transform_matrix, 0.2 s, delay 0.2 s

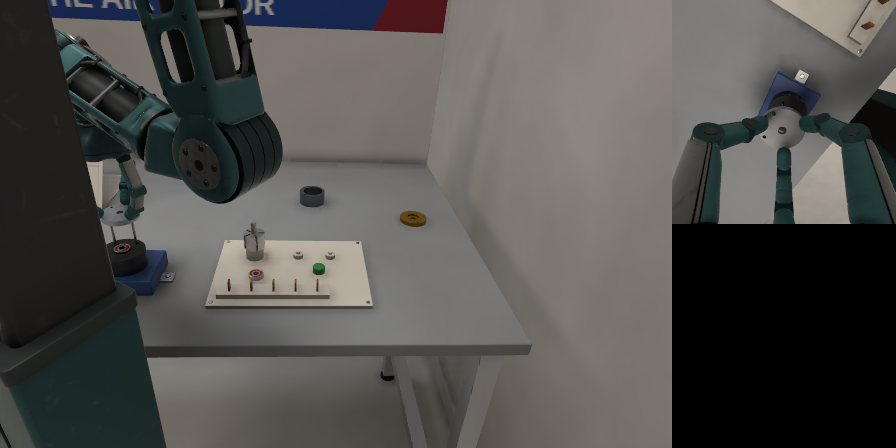R 137 198 137, 1 1 -100, -87 -49 -1, 42, tips 0 -30 151, 25 14 151, -25 14 151. Base. Camera -257 -414 485, 76 42 -49, 50 -87 4
matrix: 0.492 -0.870 0.007 0.137 -0.870 -0.492 0.008 0.198 -0.004 -0.010 -1.000 0.137; gripper: 0.042; thumb: 0.000 -0.030 0.151; index: 0.025 0.014 0.151; middle: -0.025 0.014 0.151
base: 0.000 0.000 0.000

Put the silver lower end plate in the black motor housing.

matrix: 0.484 -0.875 0.001 0.127 -0.875 -0.484 0.000 0.195 0.001 -0.001 -1.000 0.132; gripper: 0.027; thumb: 0.000 -0.014 0.144; index: 0.003 0.002 0.140; middle: -0.003 0.002 0.140
